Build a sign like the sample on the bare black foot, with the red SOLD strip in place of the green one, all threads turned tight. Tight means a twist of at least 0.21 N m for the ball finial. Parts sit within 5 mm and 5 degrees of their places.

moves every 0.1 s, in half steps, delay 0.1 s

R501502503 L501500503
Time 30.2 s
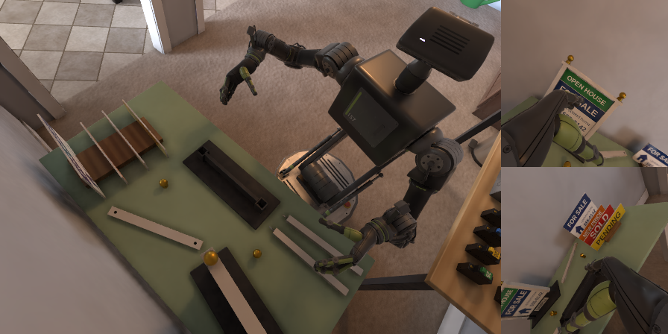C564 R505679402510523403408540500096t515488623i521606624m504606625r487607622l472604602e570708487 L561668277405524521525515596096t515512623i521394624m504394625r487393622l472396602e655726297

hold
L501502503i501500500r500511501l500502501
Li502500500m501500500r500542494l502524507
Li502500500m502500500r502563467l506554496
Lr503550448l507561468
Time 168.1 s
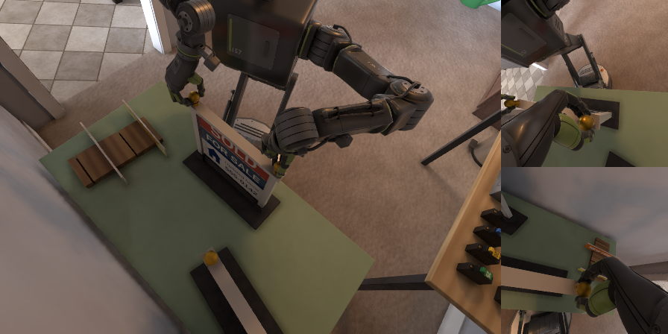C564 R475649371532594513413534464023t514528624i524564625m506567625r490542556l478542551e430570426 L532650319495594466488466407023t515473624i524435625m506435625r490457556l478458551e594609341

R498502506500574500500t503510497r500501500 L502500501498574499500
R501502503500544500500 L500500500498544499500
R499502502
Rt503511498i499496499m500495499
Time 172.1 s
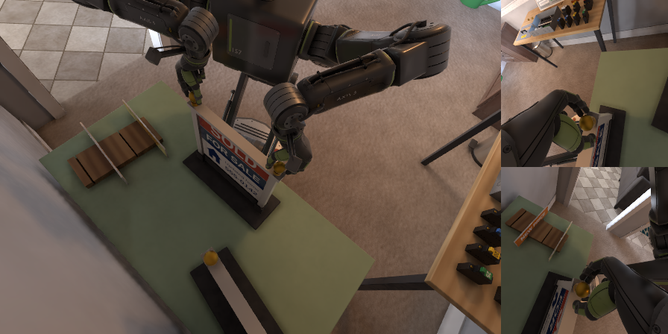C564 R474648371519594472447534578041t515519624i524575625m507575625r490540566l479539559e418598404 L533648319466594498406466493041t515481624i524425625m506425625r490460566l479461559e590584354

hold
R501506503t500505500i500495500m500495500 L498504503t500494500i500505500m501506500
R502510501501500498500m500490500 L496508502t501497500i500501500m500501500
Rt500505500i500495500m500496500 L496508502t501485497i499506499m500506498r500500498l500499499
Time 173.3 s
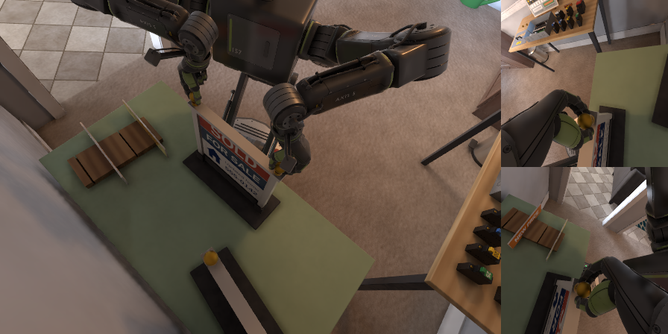C564 R475649371516594470457534584023t515528624i523564624m506566625r490540563l479539556e418599403 L532650320466594502406466505021t516469623i523433624m505433624r490460563l479460557e591585353

R505504503498602499500l500500498e498480518 L498502499499600502500t502474490m501513495r500500497l500500498e534514503
R504504501500612500500t501516495i499495499m500491497r500500497l500500498 L498502499500610500500t501477491i499511497m501511496r500500497l500500498
R504504501500614500500t501515496i499496499m500493498l500500498e491478528 L497502498500612500500t500480493i498509498m500510497l500500498
R503504499497614501500t501514496r500501497l500501498 L496502499500614500500t500485496i498506499m500507498r500499497l500499498
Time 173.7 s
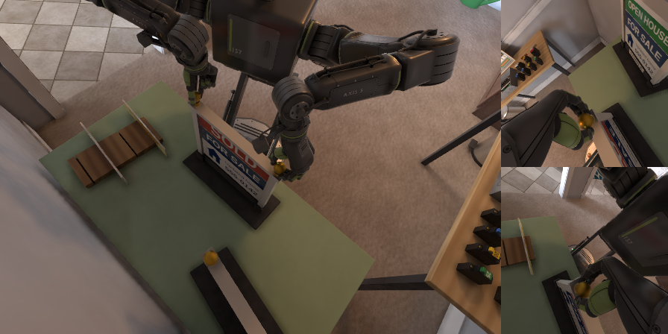C564 R475649371491594468525533591023t515527624i523564625m506566625r490540560l479540554e418595406 L532650320477594524434466567021t516470623i524434625m506433624r490460559l479460554e597588353

R503504499497614501500t501513497i500497499l500501498e487474537 L494502501500614500500t499489497i499504499m500505499l500499498e539528502
R502504501498614499500 L496502502502612501500i499505499m501506498r500499498
R500504500498614499500t501513497r499501499l500501499e492468545 L495504504502612501500r500499499l500499499
R499504497497614501500t502512497i499498500 L495504504500612500500t499491497i499504499m501504498r500499499
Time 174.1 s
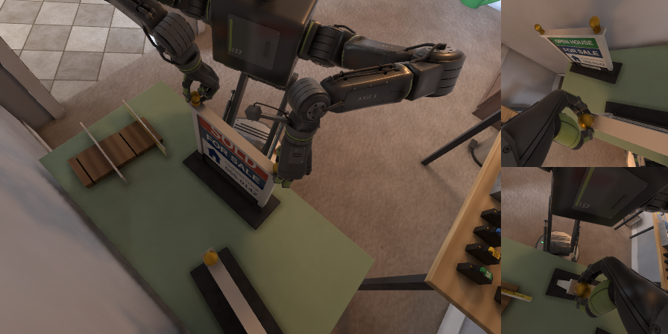C564 R475649371470594486584533542023t515527624i524563625m506566625r490541557l479541552e415591413 L532650320502594534506466594022t516470624i524433625m506433625r490459557l478459551e605595353

R499504497499614502500m500494498r500501499l500501499e507456548 L497502505501614498500t499489497i499505499m500505498r500499499e514526493
R498504499500614500500r500501499 L498502506501614498500r500499499
R497504501499612502500e526444551 L498502506500612500500t499486496i499506499m500506498
R497504501499612502500t502511497i500498499r500501499e541436551 L498502506500612500500t499487496i499505499
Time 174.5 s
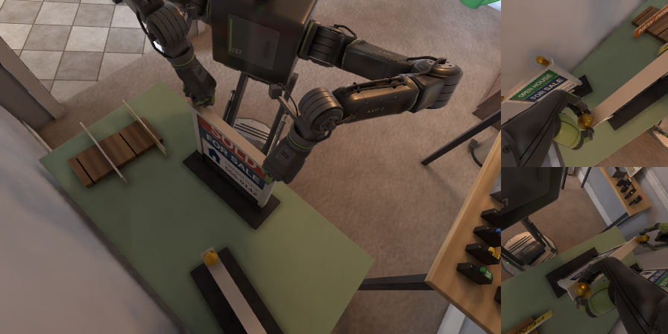C564 R475649371469594514587534464023t515527624i523564625m506566625r490542556l478542551e416582423 L533650320527594521574466558022t515471624i524433625m505433625r490457556l478458551e608602351

R497504501499612502500m500495499e556432549 L500504507499612497500i499506499
R494504501499610502500e556444539 L500504507499610497500t500486496
R494504501499606502500t502514496m499493498e533468522 L500504507501606498500t500487496m501506498
R494506501500604500500t502515496i499496499m499492498e511492505 L501504506499606497500
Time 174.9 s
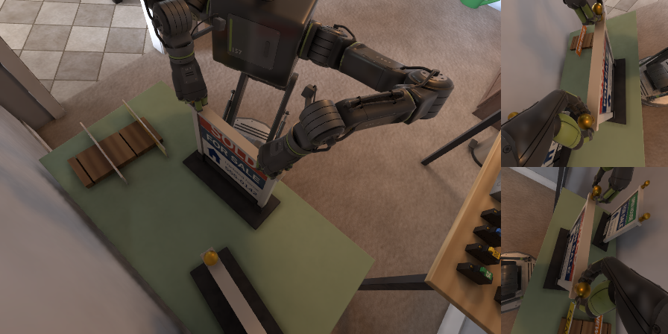C564 R475649372488594532533534412024t515527624i524564625m507567625r490543556l478542551e426569433 L533650320533594494593467485022t515470624i524433625m505433625r490457556l478458551e606606348

R493506503502606501500e498504492 L501504506499606497500
R494504506502610501500t502515496e493512478 L502504504499610497500t499487496
R495504504502612501500e492516468 L505504503498612496500
R495504504502612501500e502512465 L505504503498612496500
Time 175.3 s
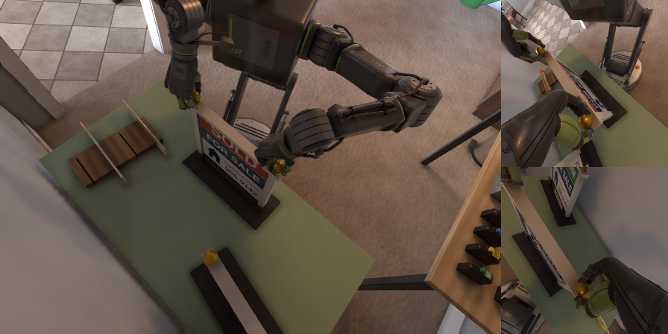C564 R475649372515594531460534415023t515527624i523564625m506566625r490543555l478542551e426569431 L532650320518594472554467423022t515471624i524434625m506433625r490457556l478458551e600609344

R497504505502614501500e522498474 L506504502498612496500
R498504506502614501500e532492478 L506504502498614496500e471494493
R499504509502612501500 L504502501498614496500e478468505
R502504508500596500500 L504502501498596496500e485452512
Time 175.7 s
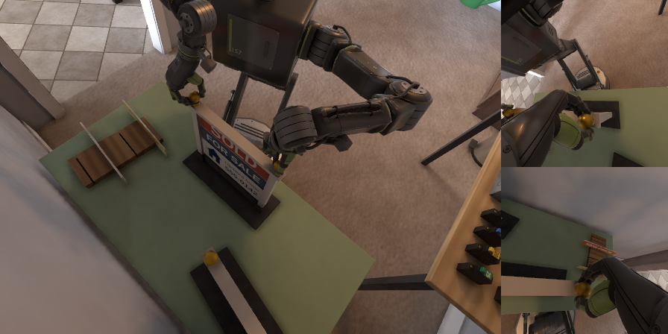C564 R475649371533594509410534473023t515527624i523564625m506566625r490543555l478542551e430570426 L532650320491594467478466408022t515471624i524434625m506433624r490457556l478458551e594610341

R501504506500574500500 L503502499497572498500t500488497i499504499m500505499e492462512
R501504503501544498500t501514496i500497499 L501502498498544499500t499492498i499502499m501503499
R501504503 L500502500498518499500t499491498
R501504503501504498500
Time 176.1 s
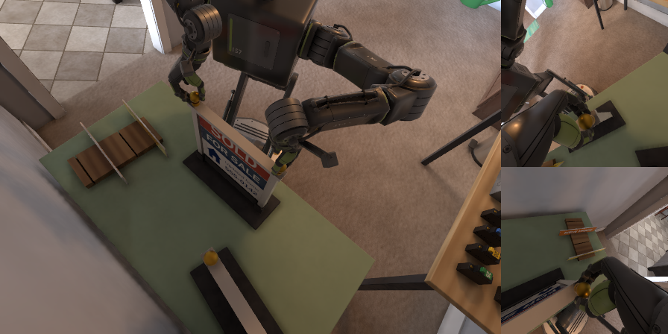C564 R475649371533594494407534516023t515527624i523564625m506566625r490543555l478542551e437566424 L532650320478594475440466428023t515471624i524433625m506433625r490457556l478458551e592603343

Lt501489497i499504499m500504499
R501504503501498498500t500513497m500493498 Lt502487496i499505499m500506498
R502504501501482498500t500506499i500499500m500497499 L499502502497484501500t501490497i499504499m500504499r500500501l501501501
R502502501501458498500t500499500i500501500m500501500 L498502503499460502500t500500499i499498500m500498500r500501504l500500503
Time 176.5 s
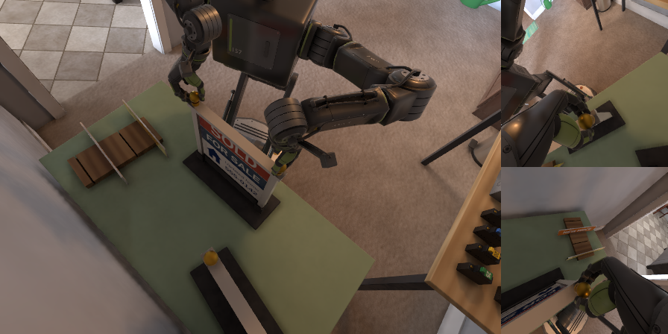C564 R475649371533594494407534516023t516527624i524564625m506566625r490543555l478542551e438566424 L532650320479594474440466427022t515471624i524433625m506433625r490457556l478458551e592603343

R500502500501428498500t500497500i500503500m500503500 L498502503499430502500t500508501i499493501m500493501r500502508l501502507e506492506
R501502498499402497500t499495500i500504500m500505500 L495500504499404502500t500510501i500492501m501492501r500501505l500501504
R501500498499390497500t499493500i500508500m500508500r500499502l500499501 L494498506499390502500t501509501i500493501m501494501l500501502e515488510
R501498498500388500500r500498506l501498505 L494496506499388502500i500497500r500500502l500500502e520486513
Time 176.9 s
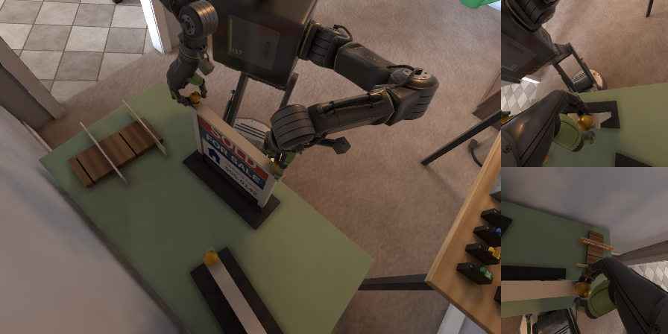C564 R475649371532594514414535462031t516523624i524568625m506570625r490543556l478542551e430571424 L532650319496594466490466407037t515479625i524426626m506426625r490459563l478460556e593603344

R504498498500388500500i500505500r500499504l500498504 L495498504499388502500t500501500e523486515
R506500499500388500500t500499500r500498504l500500504 L496498502502388501500i500501500
R504498501498388499500m501500500r500499505l500499504e452546500 L496498499502388501500r500500502e527486518
R504500501498388499500l501499504 L497498498499388502500l500501501
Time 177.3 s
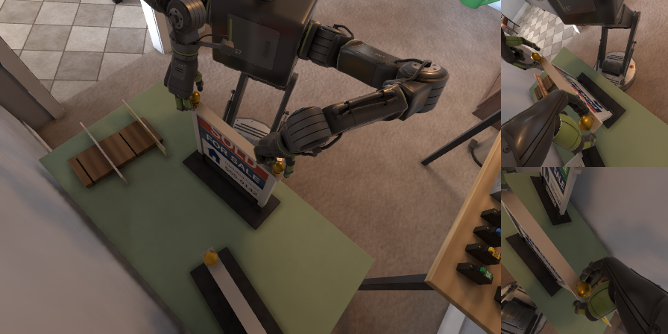C564 R475649371511594533471535411041t515519624i524574625m506575625r490540561l478540556e418580424 L532649320523594475563466430041t515481625i524425626m507425626r490459564l478460558e598600347

R505500503500388500500e464548488 L497498498499388502500r500501501e527478525
R506500506500386500500r500500502 L498500499499388502500
R506500506500386500500l500500501e478546478 L499500497499386502500l501500500e517468528
R504502505500388500500e486542474 L499500497501386503500
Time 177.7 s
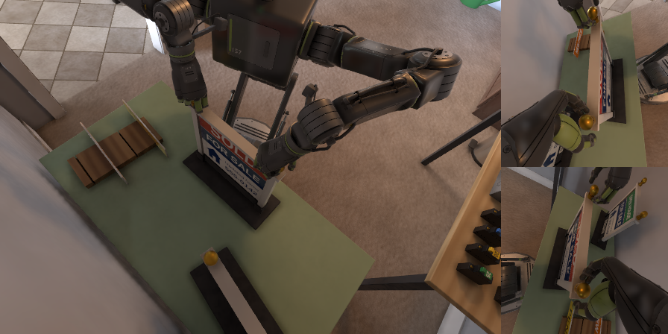C564 R475648371483594530548534419041t515519624i524574625m507575625r490540566l479539559e410591422 L532649320534594500594466501041t515481625i524425626m507425626r490460566l478461559e604596351

R503502507500390500500 L501500498502390501500
R502502508500390500500 L501500498500392500500
R502502508500392500500e506532466 L503500499500392500500e500492507
R500502507501392498500 L504500501499392502500e505522489
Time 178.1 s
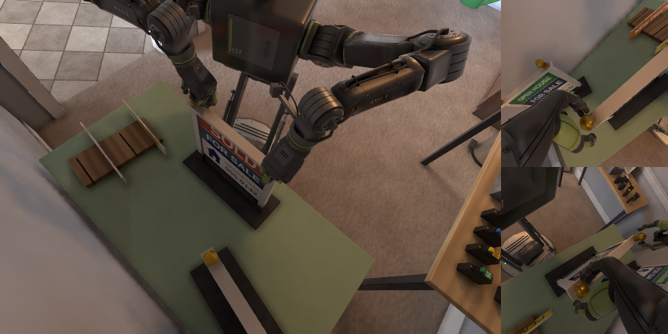C564 R475648371467594507592534480041t515519624i524574625m507575625r490540566l479539560e408600415 L532648319523594525564466569041t515481625i524425626m507425626r490460566l479461559e605589357

R500502507502390501500 L506502499499390502500
R497502508500390500500e518522462 L506502499499388502500e485498490
R494502508500388500500e520516466 L503500502500388500500
R494502506500388500500e522516467 L504502505502388501500
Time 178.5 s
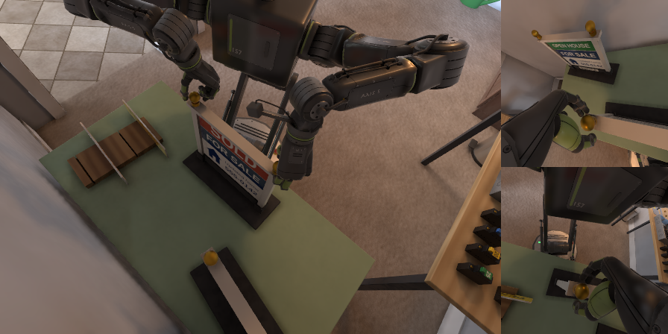C564 R475648372472594481578534553041t515519624i524574625m507575625r490540566l479539560e410606407 L533649319497594534493466594041t515481625i524425626m507425626r490460566l479461559e605591355

R494502506500388500500e524516468 L504500505502386501500e468486493
R492502504500388500500e522492481 L503500507499386502500
R493502503502388501500e523452501 L503502507500388500500
R494502501502388501500e522432514 L504502508500388500500
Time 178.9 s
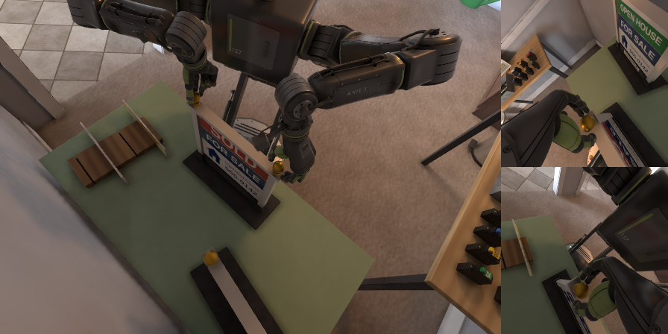C564 R475648372496594466512534593041t515519624i524574625m507575625r490540566l479539560e415609401 L532649320472594520425466557041t515481625i524425626m507425626r490460566l479461559e598588354

R494500501500400500500e516452513 L502500508500400500500
R496500502500422500500e509468511 L500500507500422500500
R497502501500450500500 L499502504500450500500
R499502502500478500500
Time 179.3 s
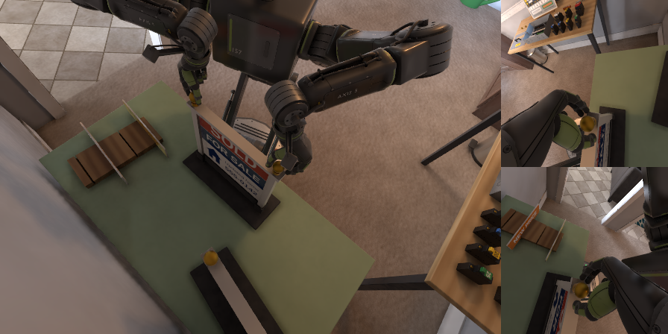C564 R475648372517594470456534583041t515519624i524574625m507575625r490540566l479539560e418599404 L533648320466594501406466503041t515481625i524425626m507425626r490460566l479461559e591584354

L499502502500496500500
R501502503
hold
R500504500t500505500i500491500m500490500 L498504503t500494500i500506500m500506500
R501508498e504494501 L496508502
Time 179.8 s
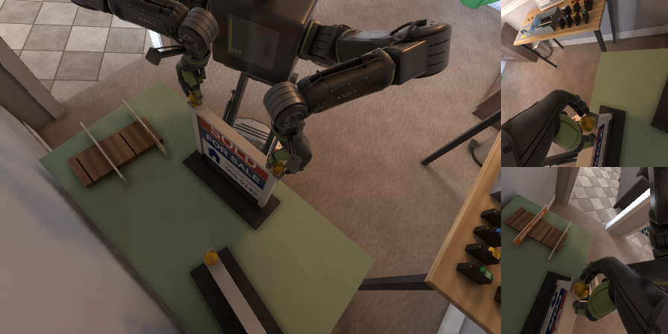C564 R475648372519594472448534578041t515519624i524574625m507575625r490540566l479539560e418598404 L533648320466594497406466494041t515481625i524425626m507425626r490460566l479461559e590584354

R501510498t500505500i500497500m500495500 L496510502t500494500i500506500m500506500
R502506501t500504500i500498500m500498500 L498506503
R502504501t500504500m499500500 Lt501491498i500505499m499505499r500500499
Rt500504500 L498502503t500497500i500503500m500503500r499500500
